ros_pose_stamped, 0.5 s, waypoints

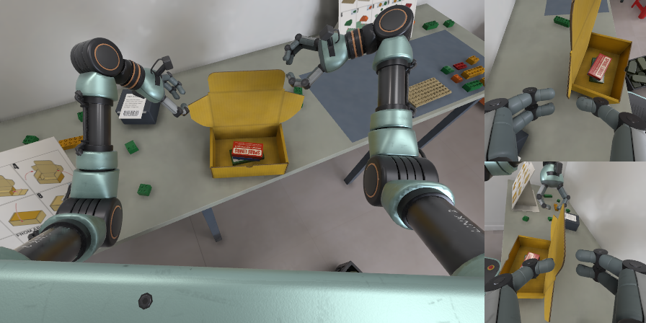R 636 -92 293, 9 86 -50, 94 10 34, 28, tips 0 -23 130, 12 22 131, -12 22 131. L 592 181 215, 33 -50 -80, -90 -42 -11, 28, tips 0 24 129, 12 -22 131, -12 -22 130. Base. Head 2 60. Camera 121 2 707, 50 2 -87, 3 -100 0
right_pose: {position: {x: 0.6364, y: -0.0921, z: 0.2935}, orientation: {x: -0.515, y: -0.696, z: -0.431, w: 0.256}}
right_gripper: {position: 0.0280}
right_thumb: {thumb_x: 0.0000, thumb_y: -0.0231, thumb_z: 0.1295}
right_index: {index_x: 0.0115, index_y: 0.0219, index_z: 0.1307}
right_middle: {middle_x: -0.0115, middle_y: 0.0222, middle_z: 0.1307}
left_pose: {position: {x: 0.5915, y: 0.1806, z: 0.2147}, orientation: {x: 0.793, y: -0.523, z: 0.289, w: 0.124}}
left_gripper: {position: 0.0282}
left_thumb: {thumb_x: 0.0000, thumb_y: 0.0236, thumb_z: 0.1292}
left_index: {index_x: 0.0115, index_y: -0.0218, index_z: 0.1308}
left_middle: {middle_x: -0.0115, middle_y: -0.0216, middle_z: 0.1303}
base: {forward: 0.0000, left: 0.0000, turn_left: 0.000}
head: {pan: 0.034, tilt: 1.047}

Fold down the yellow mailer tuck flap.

right_pose: {position: {x: 0.6324, y: -0.0512, z: 0.2678}, orientation: {x: -0.513, y: -0.696, z: -0.438, w: 0.246}}
right_gripper: {position: 0.0178}
right_thumb: {thumb_x: 0.0000, thumb_y: -0.0191, thumb_z: 0.1295}
right_index: {index_x: 0.0115, index_y: 0.0151, index_z: 0.1307}
right_middle: {middle_x: -0.0115, middle_y: 0.0154, middle_z: 0.1308}
left_pose: {position: {x: 0.5920, y: 0.1805, z: 0.2138}, orientation: {x: 0.793, y: -0.522, z: 0.289, w: 0.124}}
left_gripper: {position: 0.0283}
left_thumb: {thumb_x: 0.0000, thumb_y: 0.0242, thumb_z: 0.1294}
left_index: {index_x: 0.0115, index_y: -0.0217, index_z: 0.1309}
left_middle: {middle_x: -0.0115, middle_y: -0.0222, middle_z: 0.1305}
base: {forward: 0.0001, left: 0.0002, turn_left: 0.000}
